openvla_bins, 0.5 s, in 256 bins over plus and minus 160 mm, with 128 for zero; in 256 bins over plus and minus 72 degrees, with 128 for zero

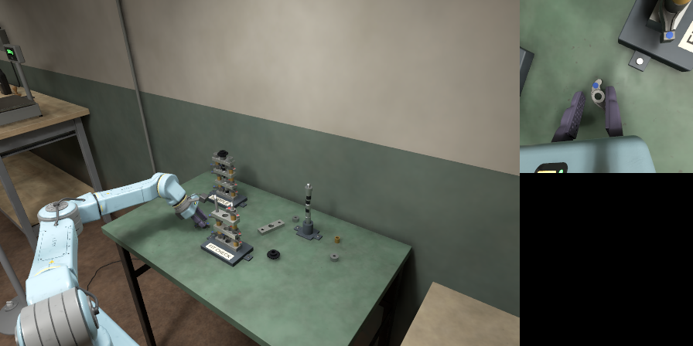R -208 181 1258, 61 71 35, -5 48 -88, 32. Base. Camera 767, -5 -88 -47

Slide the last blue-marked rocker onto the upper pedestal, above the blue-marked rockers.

128 134 131 128 127 128 112 128 128 128
